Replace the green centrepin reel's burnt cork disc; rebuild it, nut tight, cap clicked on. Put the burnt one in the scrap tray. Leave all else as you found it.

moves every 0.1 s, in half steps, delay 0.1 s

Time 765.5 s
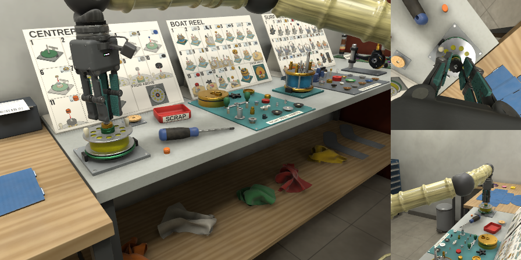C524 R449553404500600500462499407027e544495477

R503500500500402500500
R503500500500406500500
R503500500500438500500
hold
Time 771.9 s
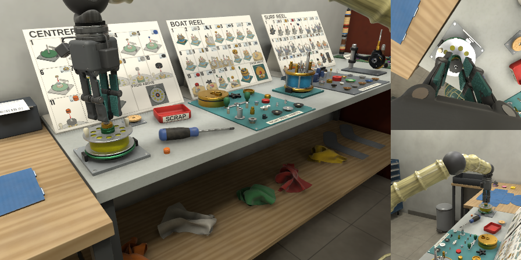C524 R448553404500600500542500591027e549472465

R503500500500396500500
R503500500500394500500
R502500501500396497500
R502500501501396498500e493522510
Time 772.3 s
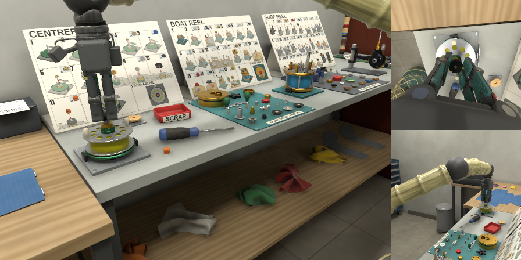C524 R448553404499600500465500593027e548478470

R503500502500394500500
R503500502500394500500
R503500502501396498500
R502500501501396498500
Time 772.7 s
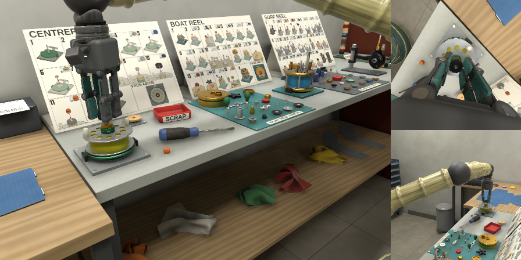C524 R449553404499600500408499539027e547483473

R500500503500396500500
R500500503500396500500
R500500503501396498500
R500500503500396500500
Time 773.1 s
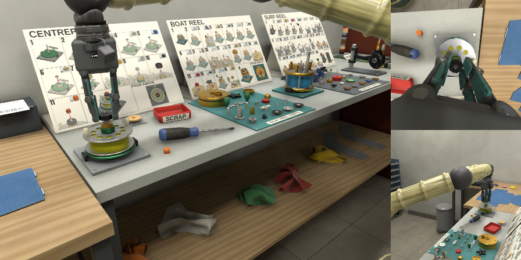C524 R449553404500600500407500462027e546488475

R500500503500396500500
R500500503500396500500
R500500503500396500500
R500500503500398500500
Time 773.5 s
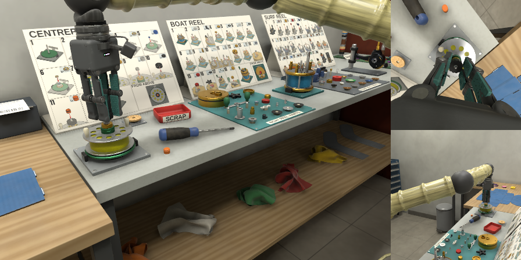C524 R449553404500600500463500407027e545493477

R499500502500400500500
R499500502500422500500
R500500500500464500500
hold
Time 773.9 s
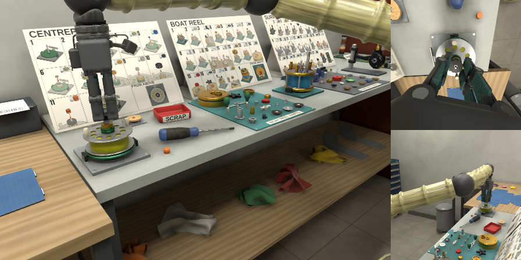C524 R449553404500600500532499405027e544496478

hold
R500500500500500500512
hold
hold
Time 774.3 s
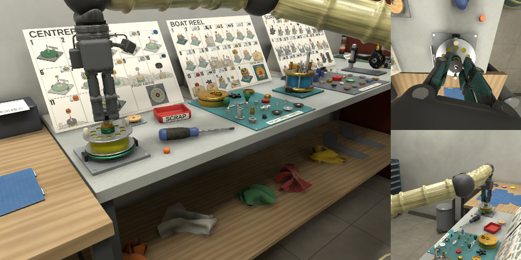C524 R449553404500600500535500406030e544497478

R500500500
R500500500500506500500
R500500500500544500500
R500498500502584501500
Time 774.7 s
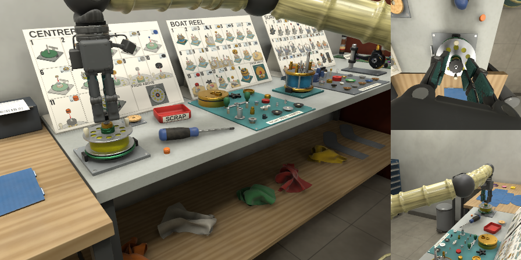C524 R449553404500600499534499406039e544497478

R501498498502600501500
R501498498500604500500
R500500500498604499500
R500498500500604500500
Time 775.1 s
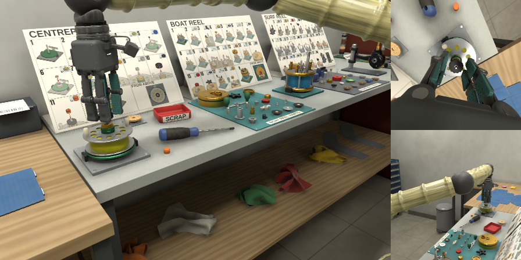C524 R449553404500600500464500407039e545493477

R501498498500604500500
R501498498500604500500
R501500498500602500500
R500498500500604500500
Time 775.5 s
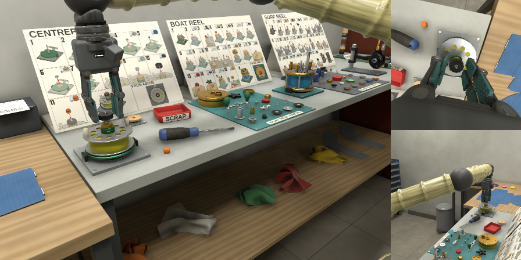C524 R449553404500600500408500461039e546489475

R501498498500604500500
R500500500500604500500
R500500500500604500500
R500498500500604500500e506470485
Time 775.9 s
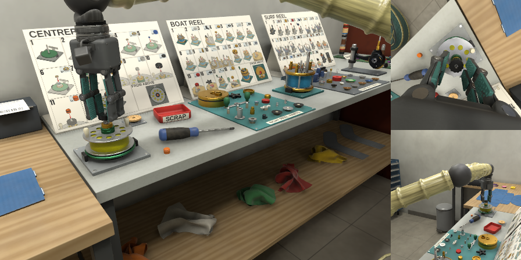C524 R449553404500600500408500538039e547484473

R500498500500602500500
R501498498500602500500
R500500500500604500500
R500498500502604501500
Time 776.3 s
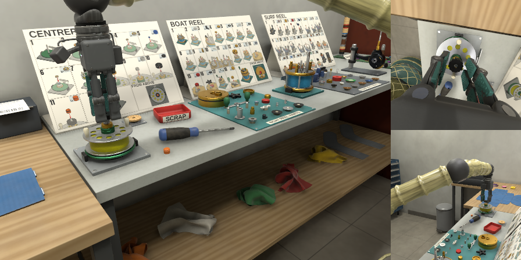C524 R449553404500600500463500593039e548478470

R501498498502604501500
R500498497500604500500
R500500500500604500500
R499498502500604500500
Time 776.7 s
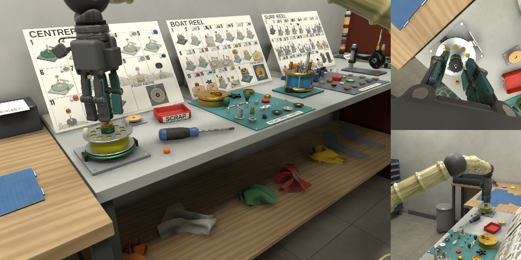C524 R449553404500600500541500591039e549472466

R501498498500604500500
R500498500500604500500e509466467
R500498500500602500500
R501498498500596500500
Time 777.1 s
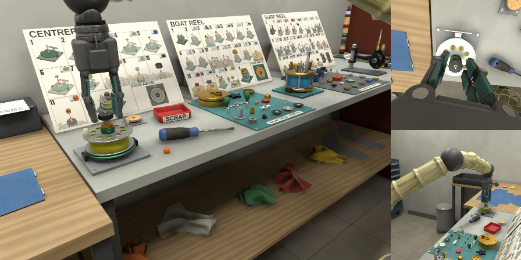C524 R449553404500600500594500534039e551466460

R500500500500560500500
hold
hold
hold
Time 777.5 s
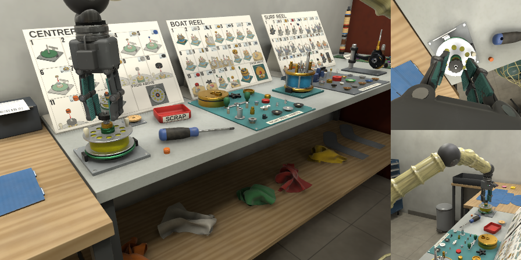C524 R449553404500600499599500489039e552462456

R501498498500500500461
hold
hold
hold
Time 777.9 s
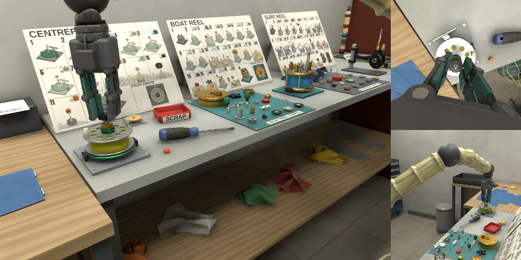C524 R449552404500600499599500489027e552462456

R500500500502492501500
R500500500500456500500
R500500500500416500500
R500500500500400500500
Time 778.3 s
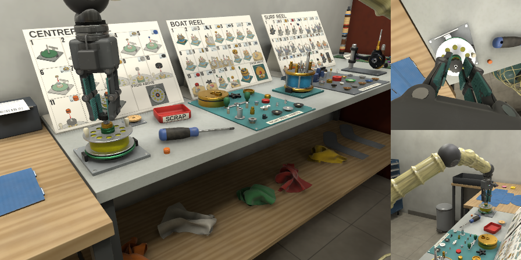C524 R449552404500600500600500504027e552463457

R500500500500396500500
R500500500500394500500
R500500500500396500500
R502500501500396500500
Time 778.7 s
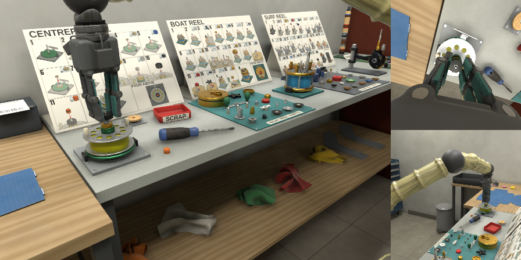C524 R448552404500600500568500573027e550470464

R502500501500396500500
R502500501500398500500
R502500501501396498500e495522514
R502500501501396498500
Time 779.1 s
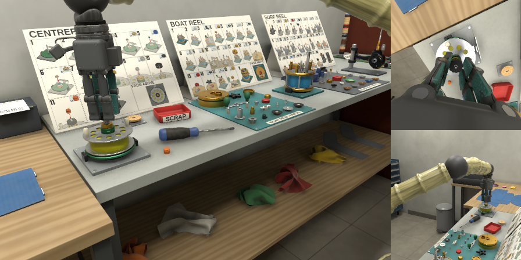C524 R448552404499600500495500600027e548476469

R502500501500396500500
R502500501500396500500
R502500501501398498500
R502500501501398498500
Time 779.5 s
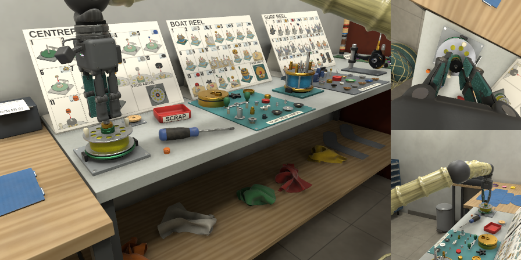C524 R449552404499600500425500566027e547481472

R502500501500396500500
R502500501500394500500
R502500501500396500500
R502500501500396500500
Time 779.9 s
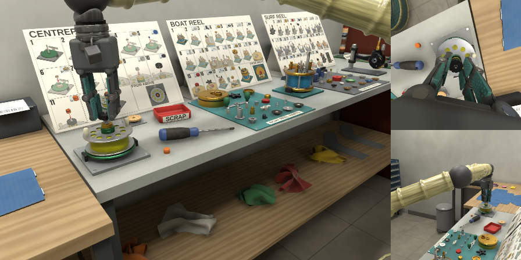C524 R449552404500600500400500493027e546487474

R502500501500396500500
R502500501500396500500
R502500501500398500500
R502500501500396500500
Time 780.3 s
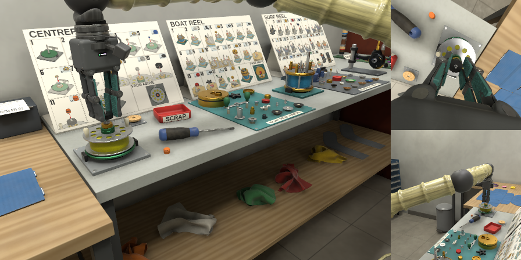C524 R449552404500600500436500424027e545492476

R502500501500396500500
R502500501500398500500
R502500501500406500500
R502500501500440500500
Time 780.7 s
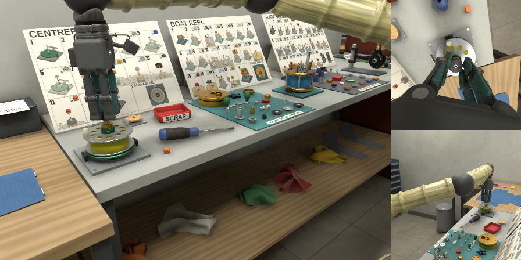C524 R449552404500600500509500400027e544495477

R502500501500478500500
R502500501500496500500
hold
R500500500500500500500
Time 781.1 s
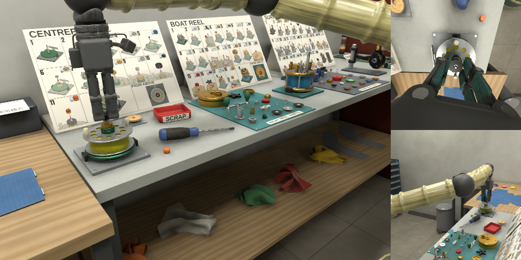C524 R449552404500600500536500407027e544497477

hold
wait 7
R500500500500500500512
hold
hold
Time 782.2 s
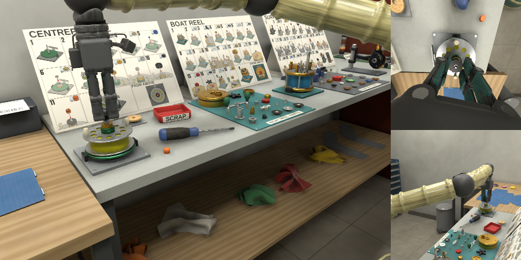C524 R449552404500600500536500407033e544497477

hold
R501498498500524500500e504486498
R500500500500564500500e509462491
R500498500500592500500
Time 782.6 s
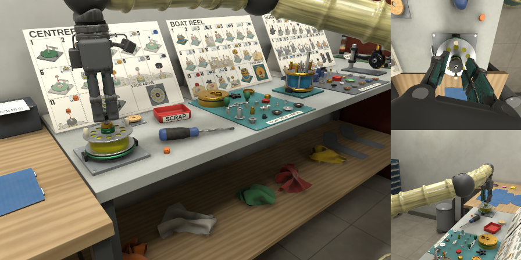C524 R449553404500600500529500404039e544496477

R501498498500602500500
R500500500500602500500
R500500500500602500500
R501498498500604500500
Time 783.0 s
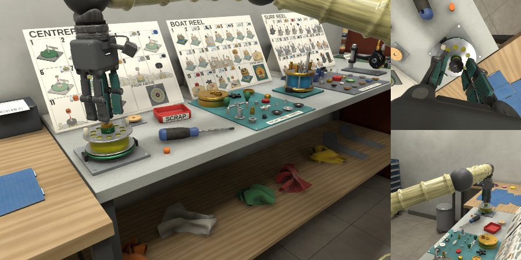C524 R449553404500600500457500410039e545489475

R501498498500604500500e506472487
R500500500500604500500
R500496500500604500500
R500498500500604500500
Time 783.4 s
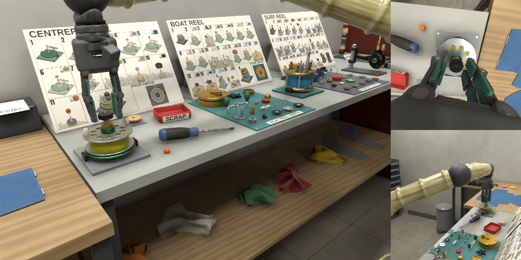C524 R449552404500600500405500468039e547484473

R500498500502602501500
R501500498500602500500
R501500498500604500500
R500498500500602500500
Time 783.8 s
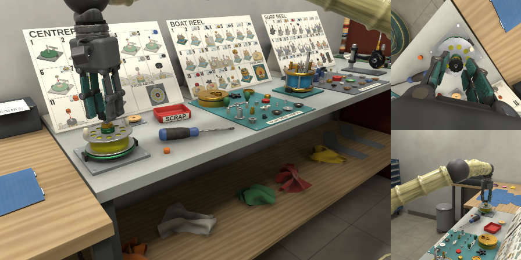C524 R449552404500600500411500545039e548479470

R500498500500596500500
R500498500500592500500e504482488
R500500500500596500500
R500500500502602501500
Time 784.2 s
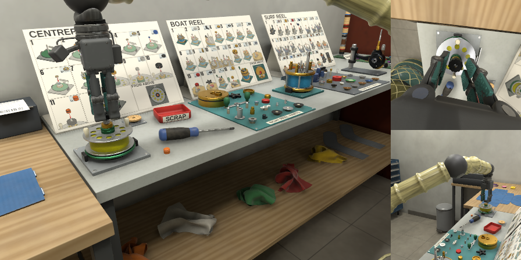C524 R449552404500600500466500594039e549474467

R501498498502602501500
R501498498500602500500
R500500500500604500500
R500498500500604500500
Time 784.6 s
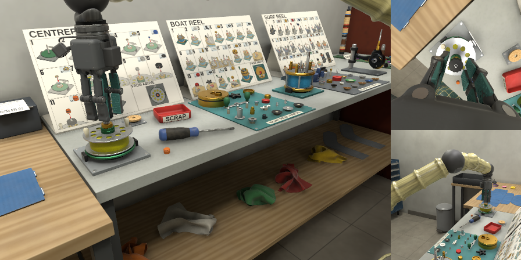C524 R449552404500600500542500591039e550468462

R501498498500604500500
R500498500500604500500
R500500500500604500500
R498498499500594500500e509470460
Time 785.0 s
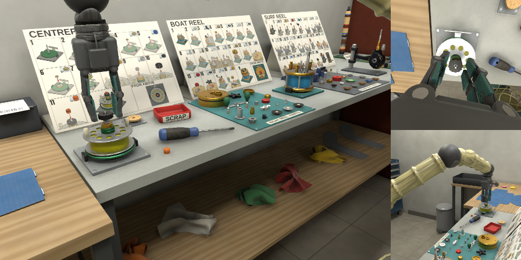C524 R449552404500600500594500533039e552462456

R500498500500554500500
R501498498502516501500
hold
hold
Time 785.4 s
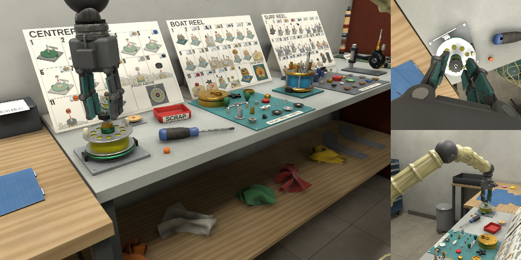C524 R449552404500600500599500489039e553458451

R500500500501500498461
R500500500
hold
hold
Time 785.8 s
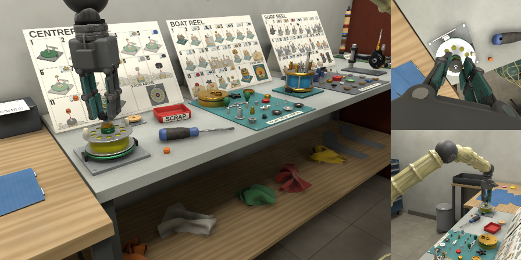C524 R449552404500600500599500489027e553458450

R500500500499490502500
R500498500499450502500
R501498498500412500500
R501498498500398500500
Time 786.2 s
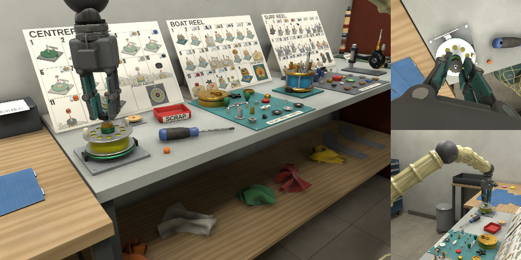C524 R449552404500600500600500505027e553459452

R501498498498396499500
R501498498498396499500
R503498500498396499500
R503496500498396499500
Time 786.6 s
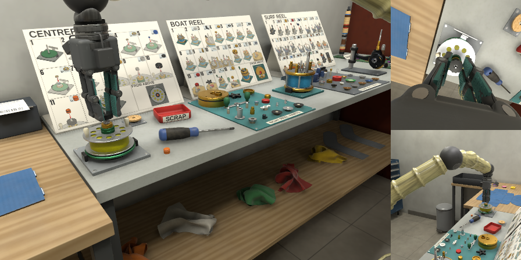C524 R448552404500600501567500575027e551466460

R503496500498398499500e494524523
R503496500498396499500
R503496500500396500500
R503496500500396500500
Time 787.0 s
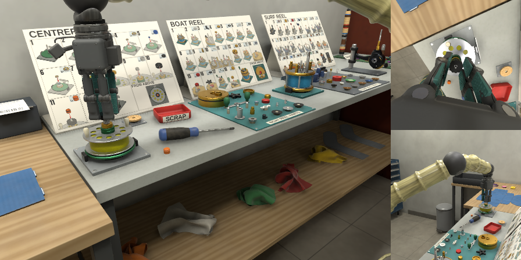C524 R448552404500600500493500600027e549472466

R504494501501396498500
R504494501501396498500
R504494501501398498500
R503494502500396500500
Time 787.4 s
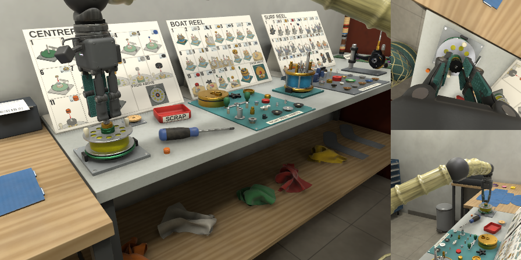C524 R448552404499600500424499565027e548478470

R503494502500396500500
R503494502501396498500
R502492501501396498500
R502492501500396500500
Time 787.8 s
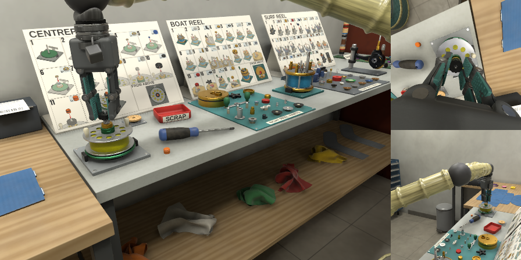C524 R449552404500600500400500490027e547484473

R502492501500398500500
R502492501500398500500
R502492501500396500500
R502492501500396500500
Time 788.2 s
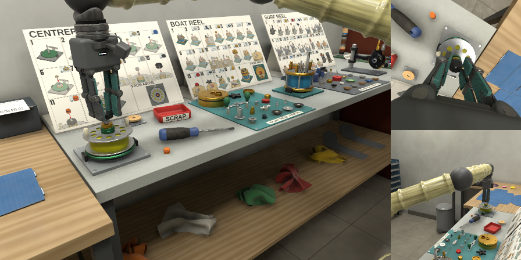C524 R449552404500600500437500423027e546489476

R502490501500396500500
R503494500500396500500
R501502498500406500500
R500502500500444500500
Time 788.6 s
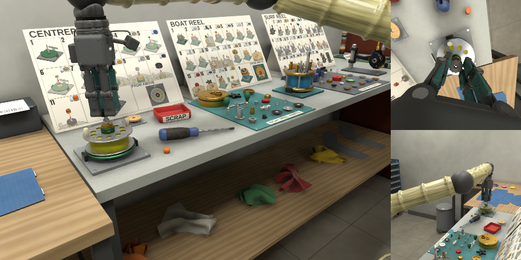C524 R449550404500600499511499401027e545493477

hold
hold
R501498498
R501480498
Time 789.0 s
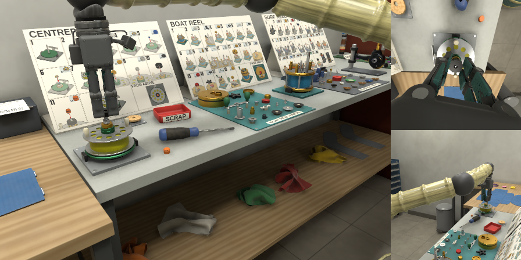C524 R449551404500600499535500406027e545495477

R503462502500504500500
R519456518500522500500
R538462539501544498500
R557474561500554500500
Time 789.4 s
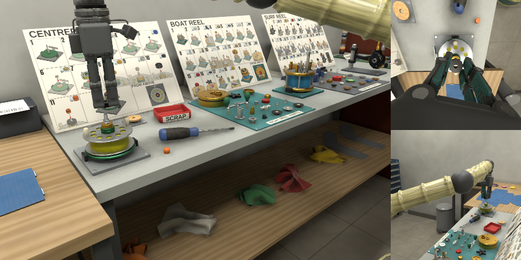C524 R451544406500600500528500404027e546491479

R569488572500556500500e560472582
R574496575500556497500
R574498575500556497500
R573504577500556497500
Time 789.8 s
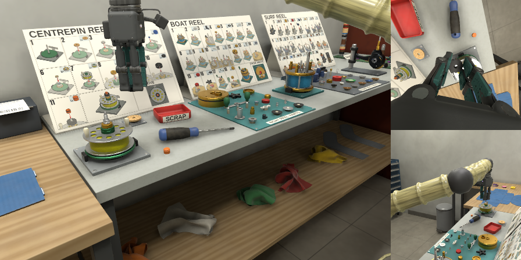C524 R465541421499600500486500401027e559485496

R573514574500556497500
R564540565501556498500
R552568552501556498500
R533588533500556497500
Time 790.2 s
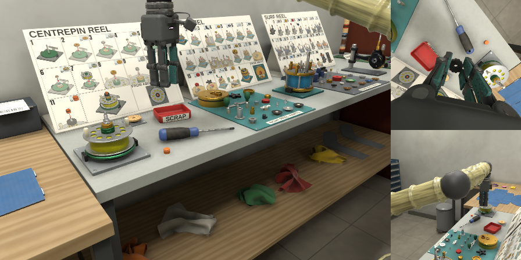C524 R480545437499600500446499416027e573485513

R519596518500552497500
R508590506500532500500
R502576501
R502554501
